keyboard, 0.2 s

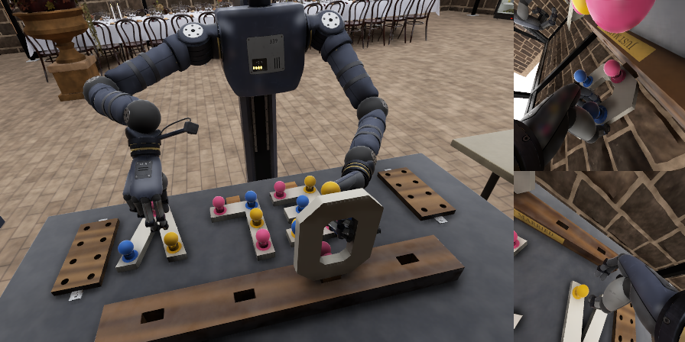R -237 427 454, -1 100 0, 9 0 -100, 40, tips 15 19 124, 24 74 125, 7 74 126, -10 40 66, -21 39 59. L 169 398 361, 21 -1 -98, 98 -1 21, 38, tips 15 -20 124, 20 -73 125, 5 -73 126, -12 -73 122, -29 -70 110. Base. Camera 553, -3 57 82, 100 6 0

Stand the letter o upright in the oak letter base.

R> x1 L> f8 x14 thumb 0 20 6 index 0 -11 2 middle 0 -6 1 ring 0 -5 1 little 1 1 0
